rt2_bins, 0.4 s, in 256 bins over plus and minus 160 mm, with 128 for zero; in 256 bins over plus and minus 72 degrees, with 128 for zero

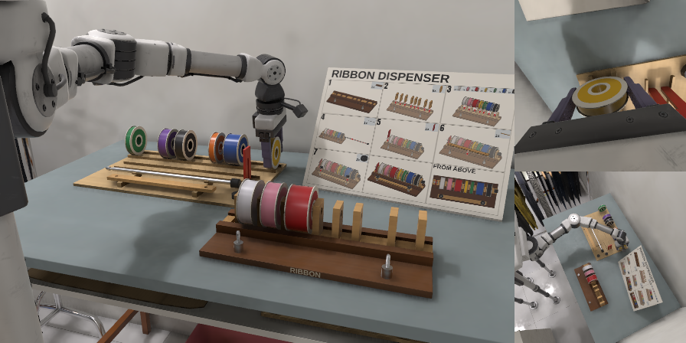R 907 -27 46, 15 2 -99, -98 -13 -15, 83. Base. Camera -62 -500 383, 83 45 -33, 47 -88 -2

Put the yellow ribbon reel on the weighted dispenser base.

0 128 128 140 128 128 128 74 128 128 128
